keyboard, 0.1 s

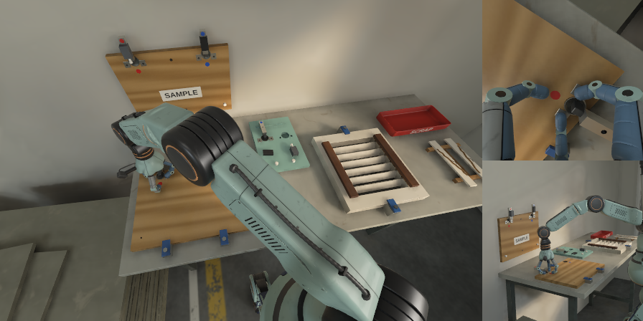R -307 662 354, 1 99 -13, -17 13 98, 43, tips 0 -31 132, 26 12 129, -27 13 129. Base. Camera 680, 0 83 56, 100 0 0

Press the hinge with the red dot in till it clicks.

> z4 middle 0 1 1
